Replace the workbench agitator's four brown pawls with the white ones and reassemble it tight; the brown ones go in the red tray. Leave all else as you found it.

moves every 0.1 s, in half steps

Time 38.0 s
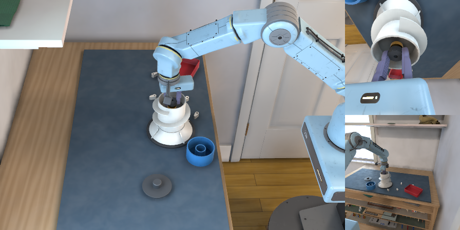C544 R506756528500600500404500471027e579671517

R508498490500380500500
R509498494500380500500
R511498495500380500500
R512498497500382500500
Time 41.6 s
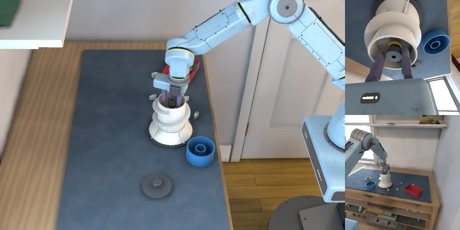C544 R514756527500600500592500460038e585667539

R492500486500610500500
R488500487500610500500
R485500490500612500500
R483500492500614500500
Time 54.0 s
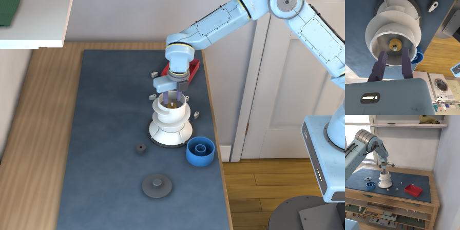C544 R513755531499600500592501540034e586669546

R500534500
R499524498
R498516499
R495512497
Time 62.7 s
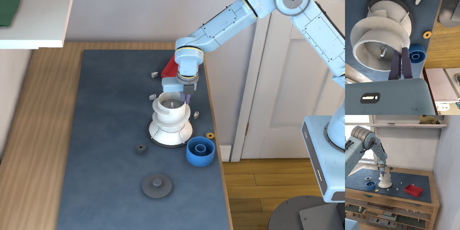C544 R521757531500600500599500515003e590665545

hold
R500500500
hold
hold
R500494500
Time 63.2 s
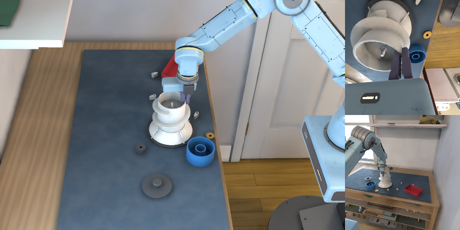C544 R521757531500600500599500515003e590665545

R500482500
R500458500
R498434501
R500412500e528472495
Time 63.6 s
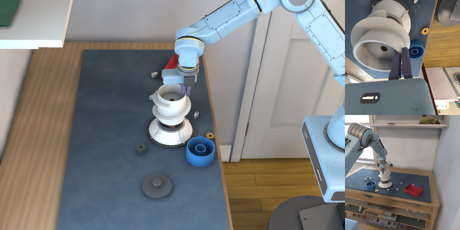C544 R520746531500600500599500515003e592662544

R501404498e529470492
R505416488e525474485
R509438473e521478480
R519466447e517478473
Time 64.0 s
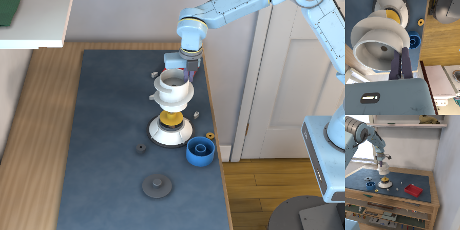C544 R522730527499600500599501515003e598656541

R527486424e516478467
R533496408e515480463
R537500401e512482461
R538508403
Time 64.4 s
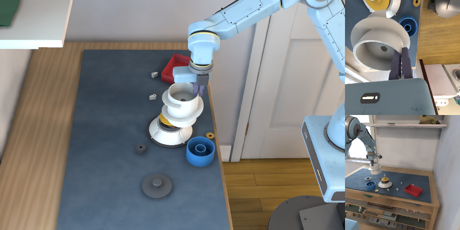C544 R529730507500600500599500515003e602652533

R538520403
R534538412
R530556419
R527568424
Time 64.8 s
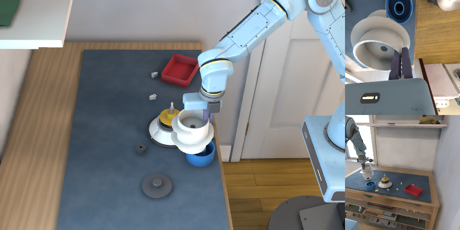C544 R537739488500600500599500515003e600651525

R528574426
R527576431
R526576435
R519570447
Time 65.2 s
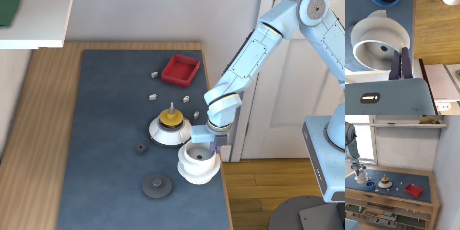C544 R542756473500600500599500515003e593656517

R515564463
R509548479
R506532490
R501520496
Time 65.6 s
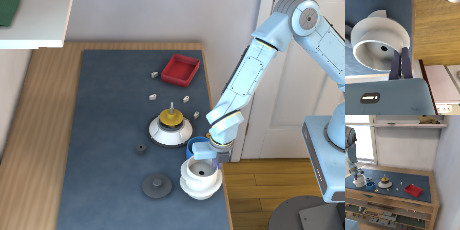C544 R544766469500600500599500515003e588661512

R499512498
hold
hold
R501502502502500499510
R501502502502500499507
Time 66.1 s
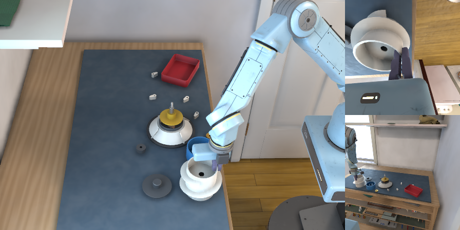C544 R544766469499600500599501515004e587662512

hold
hold
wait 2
R504500499
R506496500
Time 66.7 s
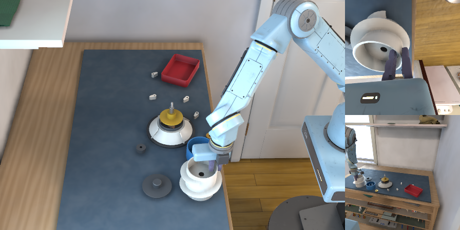C544 R544767469500600501599500515013e587662512

R506488500
R502478501
R497456505
R492438515498502501522
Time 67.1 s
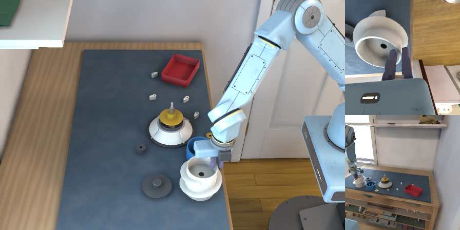C544 R544761469499600501599500515013e590659513

R481440536
R469458560500502500500
R459478579501504498500
R454492591
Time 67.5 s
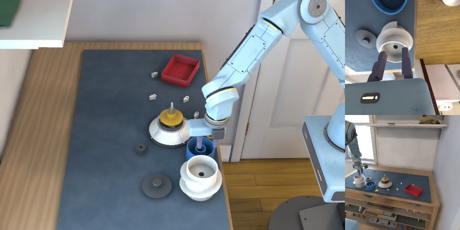C544 R538752481500600500599500513035e594656520

R451500594500504500500e487514553
R449502597
R449500597500504500500
R451500594500504500500
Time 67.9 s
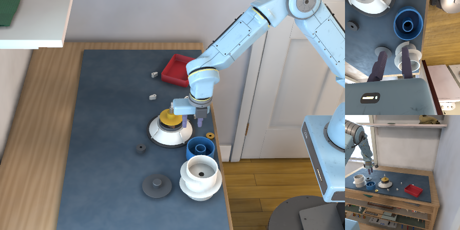C544 R528752502500600500600500510035e591659531

R451500596500504500500
R451502596500504500500
R455502585500504500500
R460502575501504502500
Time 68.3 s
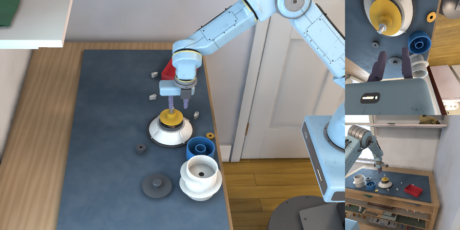C544 R517752522500600500600500507035e588664540

R474506550
R487510528
hold
hold
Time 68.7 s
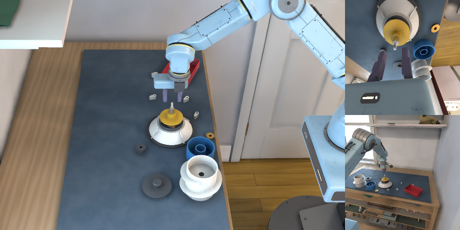C544 R514753530499600500600501506035e586667543

R500500500
hold
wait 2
R499508498
R499520498
